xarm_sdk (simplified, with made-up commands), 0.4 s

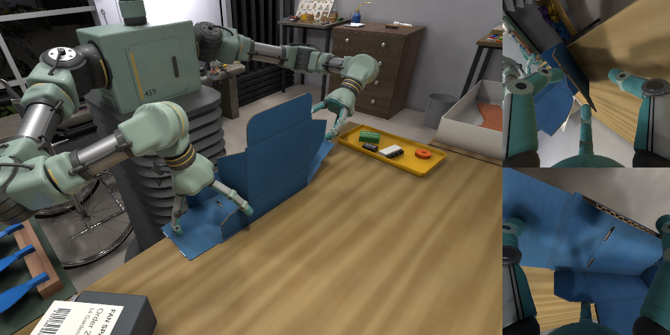R 458 -121 38, 5 29 -96, 14 95 30, 142, tips 0 -91 141, 85 48 137, -84 47 137. L 478 269 73, -3 -78 -62, 3 62 -78, 70, tips 0 43 146, 37 -22 147, -37 -22 146. Base. Camera 904 -401 485, -61 56 -56, 70 71 -5
right.set_servo_cartesian([458.2, -120.8, 37.7, 162.8, 0.6, 171.6])
right.set_gripper_position(850)
right.move_thumb(0.0, -90.6, 140.9)
right.move_index(85.3, 48.1, 136.5)
right.move_middle(-84.4, 47.4, 137.2)
left.set_servo_cartesian([478.2, 268.7, 72.7, -128.6, 0.0, 177.6])
left.set_gripper_position(420)
left.move_thumb(0.0, 43.2, 146.4)
left.move_index(37.3, -21.8, 146.5)
left.move_middle(-36.9, -21.7, 146.4)
base.move(0.0, 0.0, 0.0)

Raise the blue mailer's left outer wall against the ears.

right.set_servo_cartesian([458.3, -120.6, 24.8, 158.9, 0.0, 171.7])
right.move_thumb(0.0, -97.1, 137.3)
right.move_index(83.3, 49.1, 136.5)
right.move_middle(-83.4, 48.4, 137.2)
left.set_servo_cartesian([479.6, 186.7, 74.8, -123.2, 0.2, 177.8])
left.set_gripper_position(422)
left.move_thumb(0.0, 42.9, 146.5)
left.move_index(37.8, -21.6, 146.3)
left.move_middle(-37.3, -22.2, 146.4)
